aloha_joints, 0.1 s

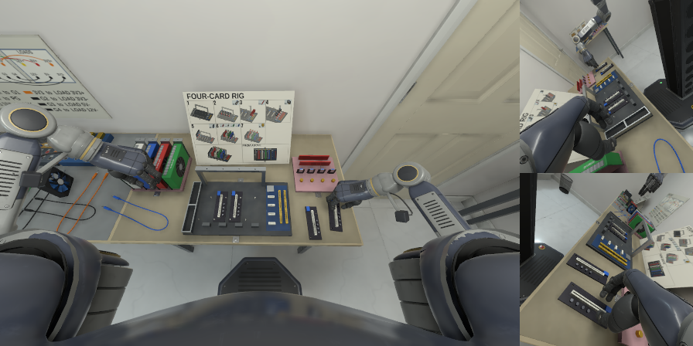R joints 94 56 -98 98 91 -79 -79, 341 -288 48, 0 0 -100, 13 99 0, 22, tips 15 28 125, 24 65 125, 6 65 125, -10 40 66, -21 38 59. L joints 86 70 -72 98 110 -102 -74, 347 328 208, 0 -1 -100, 0 100 -1, 23, tips 15 -28 124, 24 -65 125, 6 -66 125, -10 -40 66, -21 -39 60. Torso joints 619. Base. Head 0 57. Camera 102 0 646, 54 0 -84, 0 -100 0
[1.494, 1.223, -1.265, 1.707, 1.912, -1.773, -1.285, 0.24, 0.015, -0.028, 0.124, 0.024, -0.065, 0.125, 0.006, -0.066, 0.125, -0.010, -0.040, 0.066, -0.021, -0.039, 0.060, 1.632, 0.981, -1.710, 1.716, 1.596, -1.383, -1.374, 0.23, 0.015, 0.028, 0.125, 0.024, 0.065, 0.125, 0.006, 0.065, 0.125, -0.010, 0.040, 0.066, -0.021, 0.038, 0.059, 0.619, 0.000, 0.000, 0.000, -0.001, 0.999]

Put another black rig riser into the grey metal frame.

[1.494, 1.223, -1.265, 1.706, 1.912, -1.773, -1.285, 0.24, 0.015, -0.027, 0.125, 0.024, -0.066, 0.125, 0.006, -0.065, 0.125, -0.010, -0.040, 0.066, -0.021, -0.039, 0.059, 1.646, 0.948, -1.740, 1.686, 1.566, -1.358, -1.408, 0.24, 0.015, 0.028, 0.125, 0.024, 0.066, 0.125, 0.006, 0.065, 0.125, -0.010, 0.040, 0.066, -0.020, 0.039, 0.059, 0.619, 0.000, 0.000, 0.000, -0.003, 0.998]
